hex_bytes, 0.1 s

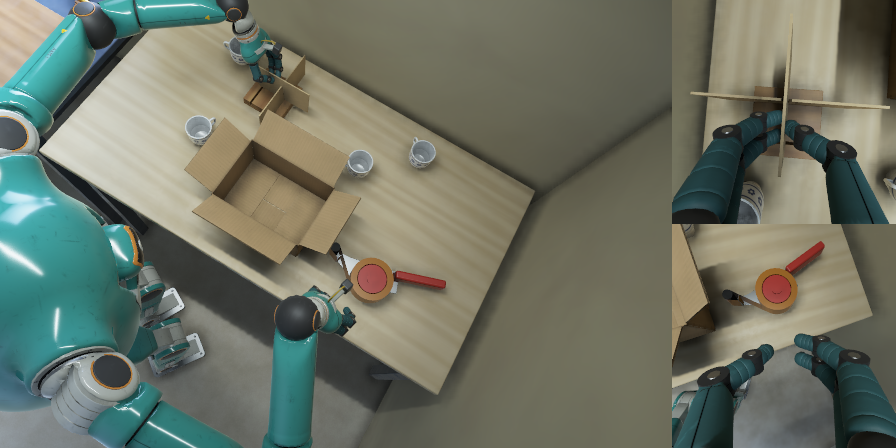R 108 1010 138, 36 91 19, 68 -12 -73, 22, tips 0 -20 146, 12 19 146, -12 19 146. L -50 1125 763, 37 92 -14, -48 6 -88, 0, tips 0 8 145, 12 -7 146, -12 -7 146. Base. Camera 1991, 10 95 30, 99 -11 0

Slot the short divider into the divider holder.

800800800800800800D20800800800800800800800800800800800800800800800FFF80084882B8007B68248007BA81F800800800
